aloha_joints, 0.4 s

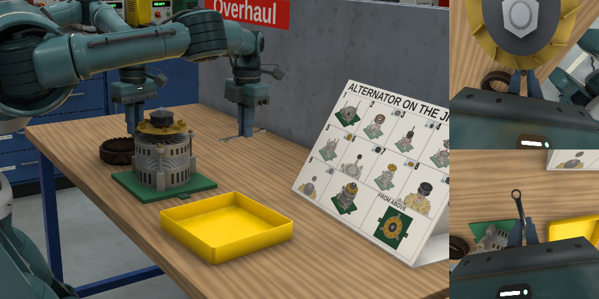R joints 100 18 -109 69 -75 79 -144, 557 -98 148, -1 0 -100, 21 -98 0, 9. L joints 101 33 -106 123 -87 77 -162, 344 89 132, -1 0 -100, -94 -34 1, 14. Torso joints 407. Base. Camera -105 -1289 547, 43 85 -31, 89 -45 1
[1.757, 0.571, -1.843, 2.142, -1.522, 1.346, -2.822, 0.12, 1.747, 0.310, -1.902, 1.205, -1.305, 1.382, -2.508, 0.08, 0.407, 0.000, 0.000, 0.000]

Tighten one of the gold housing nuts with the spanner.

[1.769, 0.567, -1.855, 2.140, -1.515, 1.336, -1.985, 0.12, 1.748, 0.310, -1.902, 1.204, -1.304, 1.383, -2.508, 0.00, 0.407, 0.000, 0.000, 0.000]
